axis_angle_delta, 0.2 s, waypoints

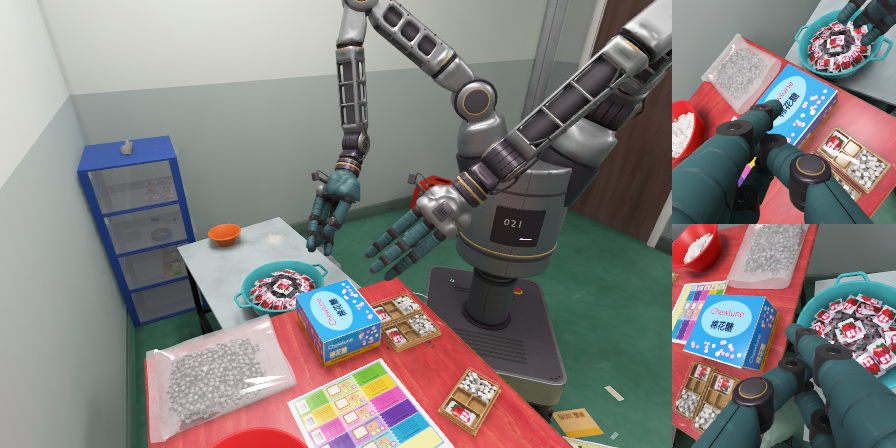R 421 -596 262, 69 -11 -71, -49 -80 -35, 0, tips 0 32 225, 37 15 249, 0 52 253, -37 14 249. L 583 -367 348, 23 -66 -71, -92 9 -38, 0, tips 0 -37 223, 37 -14 249, 0 -56 252, -37 -14 249. Camera 1384 -267 890, -84 -25 -49, -28 96 -1

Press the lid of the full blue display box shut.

done
